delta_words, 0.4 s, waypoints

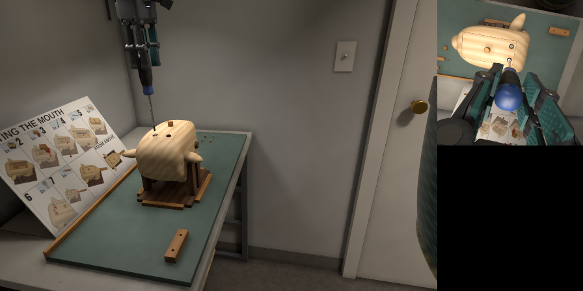R -185 92 720, 0 100 0, -35 0 -94, 31. Base. Camera 1329, -2 42 91, 100 4 0

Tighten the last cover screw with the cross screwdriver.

R left 1 down 13 ccw 4 close 31 B500500500
